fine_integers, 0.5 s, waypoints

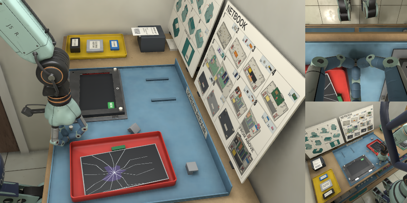R 253 -26 20, 0 0 -100, 60 80 0, 6, tips 0 -12 132, 9 5 132, -9 5 132. Base. Camera 297 -645 662, 25 73 -64, 96 -28 6
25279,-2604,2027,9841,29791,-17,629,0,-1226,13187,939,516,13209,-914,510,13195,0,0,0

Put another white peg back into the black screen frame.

25847,1739,5913,9841,29785,-15,0,0,-827,12986,339,216,12809,-486,292,12873,4,17,2
